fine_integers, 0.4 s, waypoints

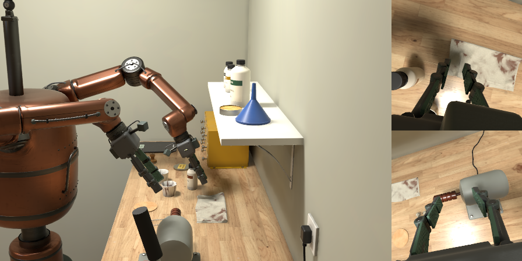R 546 -402 273, 57 0 -82, 0 -100 0, 71. L 702 48 95, 44 -1 -90, -1 -100 0, 31. Camera 649 -1678 811, 1 96 -28, 100 -2 -1
54629,-40213,27272,-29925,-16,-9439,7105,70153,4794,9549,30599,-204,7018,3089

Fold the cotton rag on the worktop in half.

54655,-40202,27257,-29927,-14,-9444,7104,69641,3743,6004,30583,-337,7008,1292
